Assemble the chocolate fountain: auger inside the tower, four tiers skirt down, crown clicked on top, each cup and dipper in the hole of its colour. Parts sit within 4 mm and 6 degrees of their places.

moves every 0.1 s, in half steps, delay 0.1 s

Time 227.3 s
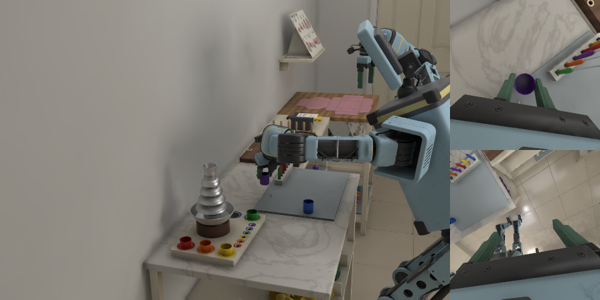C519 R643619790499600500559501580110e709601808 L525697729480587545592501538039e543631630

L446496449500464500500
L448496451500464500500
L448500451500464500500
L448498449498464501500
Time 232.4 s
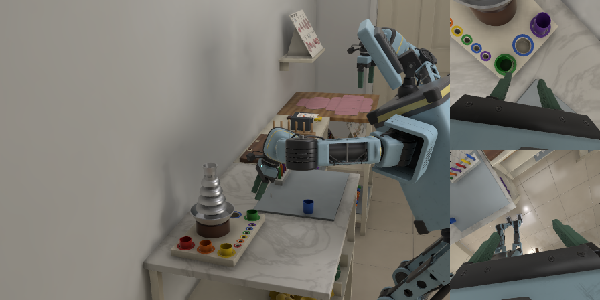C519 R643619790499600500559501580110e710600808 L517694680461592495487500599054e546628608

L607492502499490490500
L609494502499492490500e495490520
L609494502501492489500e495488520
L605492503501490489500
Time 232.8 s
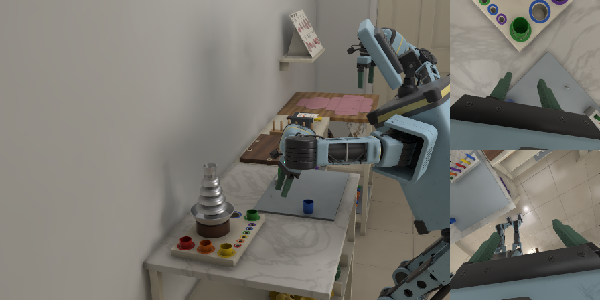C519 R643620790499600500559501580110e710601808 L540693681467594493480501598054e546627609

L596494501500490492500
L584504501500492492500
L552522499
L522534498501498496500
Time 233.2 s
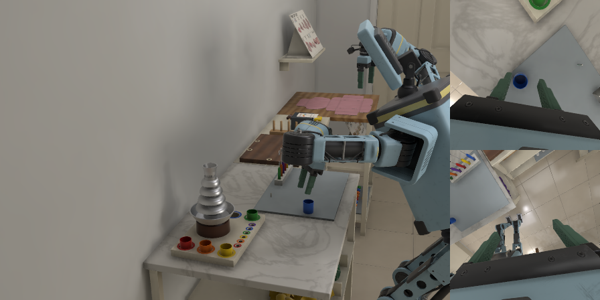C519 R644619790499600500559501580110e709601808 L561692681473596492474501596054e544626616

L508526498
L502510499
hold
hold
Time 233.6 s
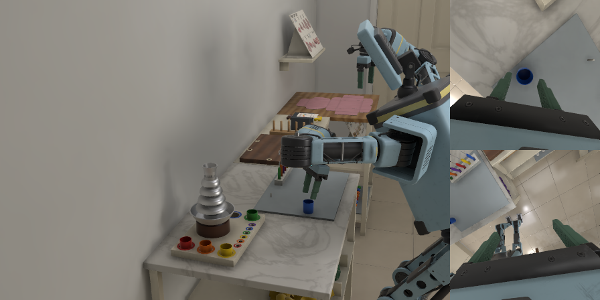C519 R643619790499600500559501580110e709601808 L564697681475597492473501596054e544629617

L491522496
L482542495e501512496
L487546498e500518500
L496538501500500500500e497516505
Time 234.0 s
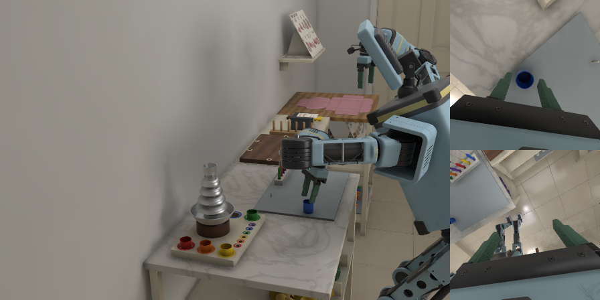C519 R644620790499600500559501580110e709601808 L563700680475597492473501596054e544631616

L500524500e499512504
hold
hold
hold
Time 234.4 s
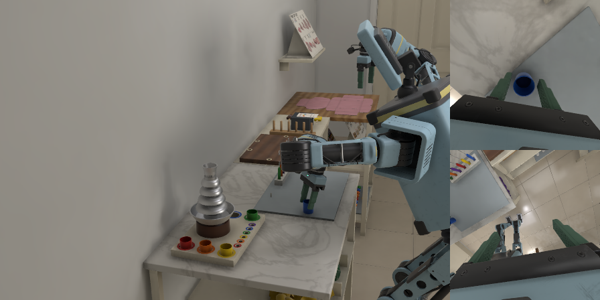C519 R643619790499600500559501580110e710601808 L562707680475597492473501596054e544633617

L500500500500500500481
hold
hold
hold
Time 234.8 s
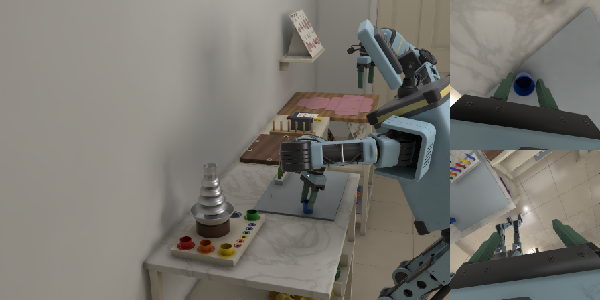C519 R643620790499600500559501580110e710601808 L562707680475597492473501596040e544633617

hold
L500500500500500500495
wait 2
L498474501
L489448499500502500500
L462450497500510500500
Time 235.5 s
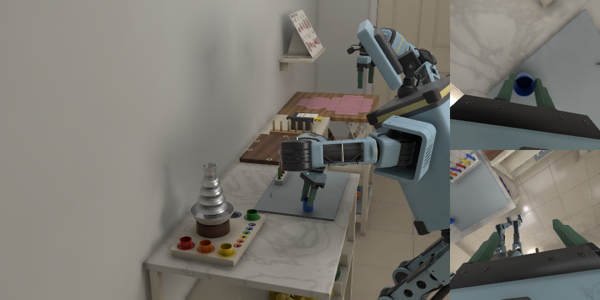C519 R643620790499600500559501580110e710601808 L561703680475597492473501596039e544632617

L431466493500516500500
L407478489500520500500
L397486488500524500500e514492456
L392488488500526500500e514490461
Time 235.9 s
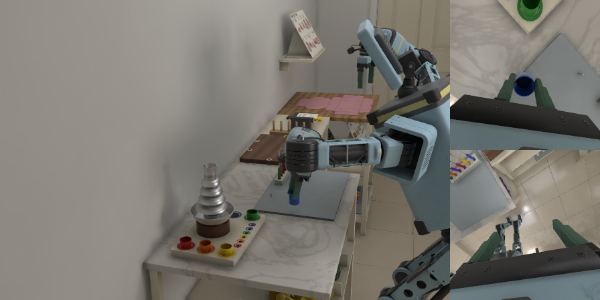C519 R643620790499600500559501580110e710601808 L545696678475597495485502599038e546629607

L390486488500526500500
L392486488498526501500
L392488488499528502500
L390488488501528502500
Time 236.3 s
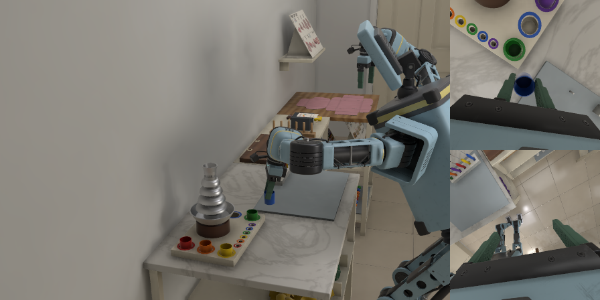C519 R643619790499600500559501580110e709601808 L522693675475597498505503600038e548628601

L390492488501526502500
L395506491500526500500e493500519
L405520496500524500500
L431534499501516502500
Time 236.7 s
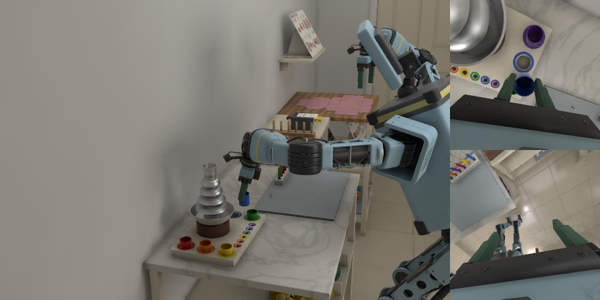C519 R644619790499600500559501580110e709601808 L499693673476597503525503597038e548629602

L465546500501508502500
L488530501
L498510501
hold
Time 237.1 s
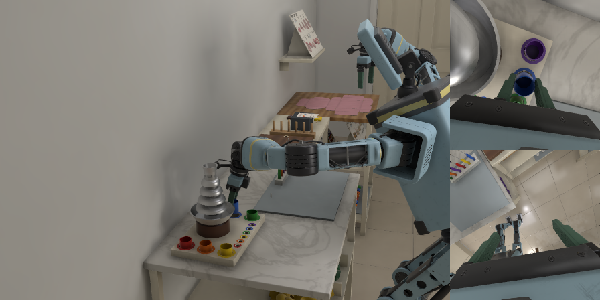C519 R643620790499600500559501580110e710601808 L491700673475597505530503595038e546632606

hold
L501510502498500501500
L501516502
L500520500
L498520501
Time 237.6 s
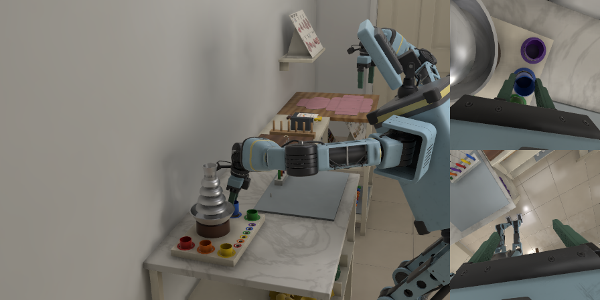C519 R643619790499600500559501580110e710601808 L491702673475597504530504595038e546632607

L498522501
L500524500
L500520500
L500512500
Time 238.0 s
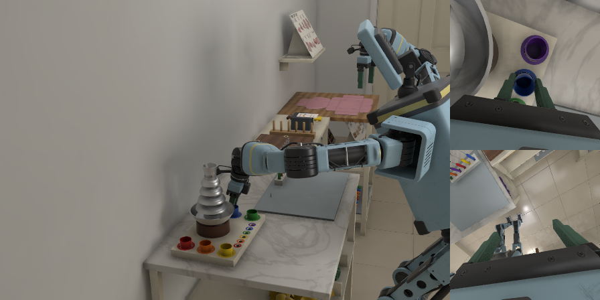C519 R644619790499600500559501580110e710601808 L491706673475597504530504595038e546634608

L500506500
hold
hold
L500502500500500500514
L500502500500500500511
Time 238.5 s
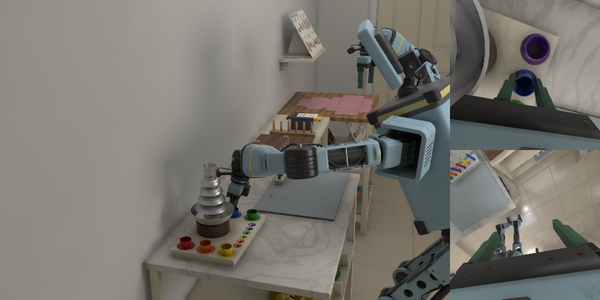C519 R644619790499600500559501580110e710601808 L491708673475597504530504595038e546635608

hold
hold
hold
hold
L502484499
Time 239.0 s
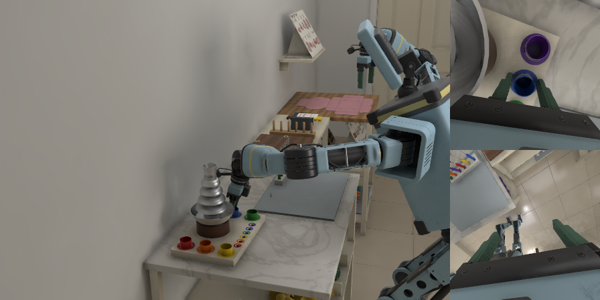C519 R643619790499600500559501580110e710601808 L491708673475597504530504595049e546635608

L506468498
L508458500e502476493
L506458500e502480493
L504474499e501492496
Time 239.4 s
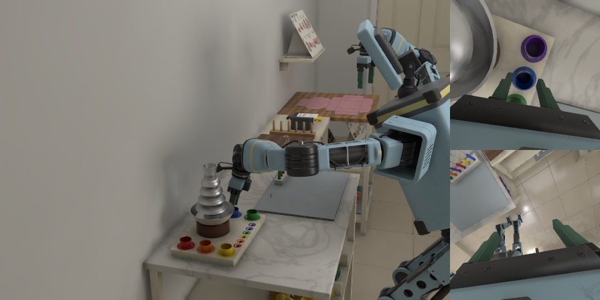C519 R643620790499600500559501580110e710601808 L492701673474597504530504595049e546632606

Le500496500
hold
hold
hold
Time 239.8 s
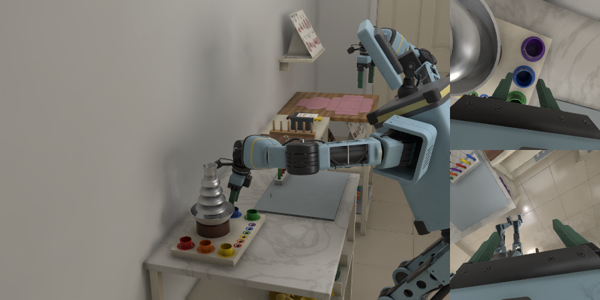C519 R643619790499600500559501580110e710601808 L493699673475597504530504595049e547630606

hold
L516496520501500502473
L536494544502500506500
L552492564502502508500
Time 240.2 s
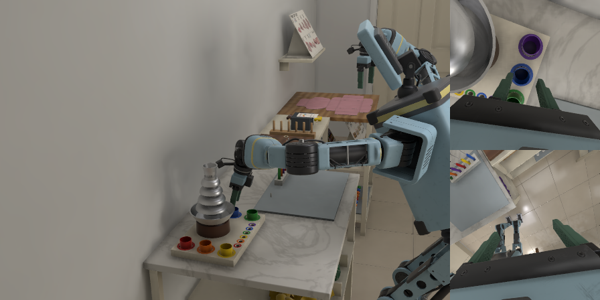C519 R643619790499600500559501580110e709601808 L495699676474596505530504595041e546631606

L561490574503502510500
L565490579503502510500e491488540
L567492578503500510500e490488551
L567492578503500510500e491488555
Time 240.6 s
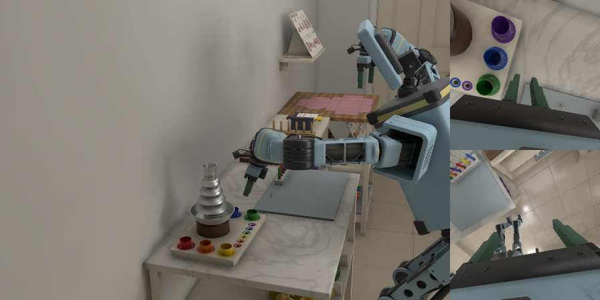C519 R643619790499600500559501580110e710601808 L508697692467594507531504595022e545629613

L567492578505502509500
L565490581505502509500
L565490579503502510500
L565490579503502510500e500490579
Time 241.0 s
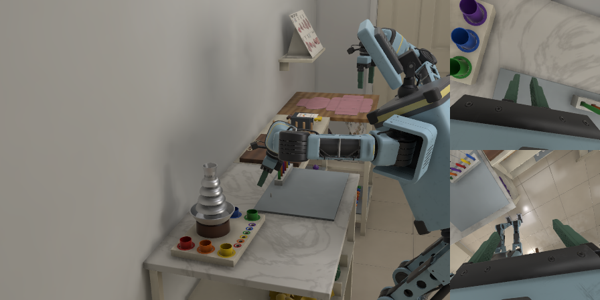C519 R643620790499600500559501580110e710601808 L523695709460591510531503595022e543628626

L565490579505502509500e505488582
L565490579505502509500e509492583
L567488580505502509500
L564490577503500510500
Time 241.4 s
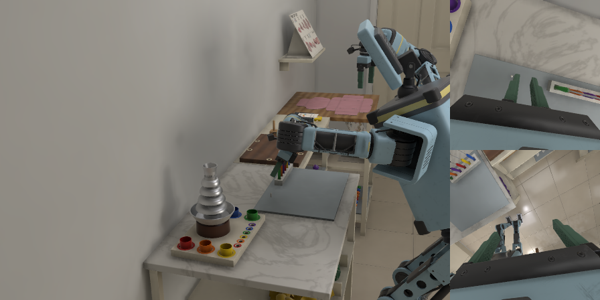C519 R643619790499600500559501580110e710601808 L537692727453587514532503595022e544626644

L564492577503500510500
L565490581503502510500e533496590
L565490579505502509500e538496589
L561490580505502511500e544500587
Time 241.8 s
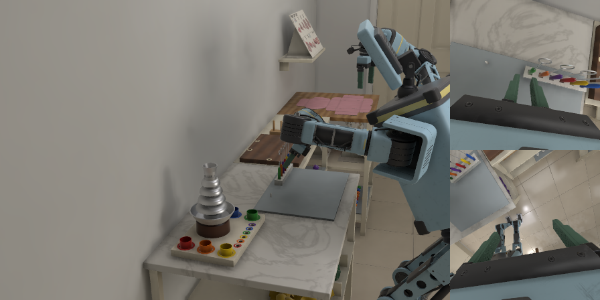C519 R643620790499600500559501580110e709601808 L549691742448584515533503594022e550626664

L556492586503502512500e553502589
L544498587503502510500e558504585
L529506585504502507500
L503520566504502505500
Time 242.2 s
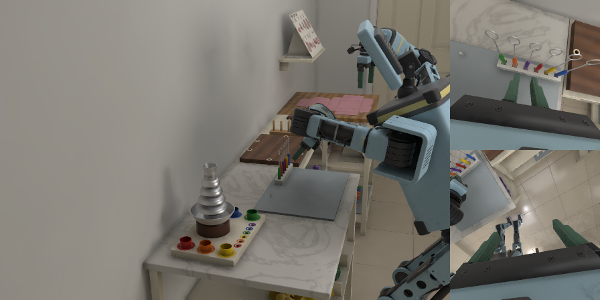C519 R644619790499600500559501580110e709601808 L562689762441579518533503594022e561626682

L483526540
L482520518501500502500
hold
L500502500
